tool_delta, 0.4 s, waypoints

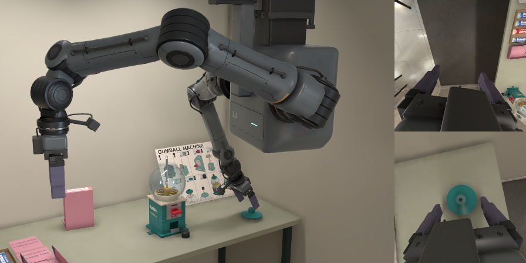R 235 793 2020, 41 87 28, 56 0 -83, 94. L -312 371 1039, 0 100 0, -31 0 95, 94. Base. Camera 864, 0 23 97, 100 -1 0

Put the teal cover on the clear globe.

R500501526500500500460 B500500500
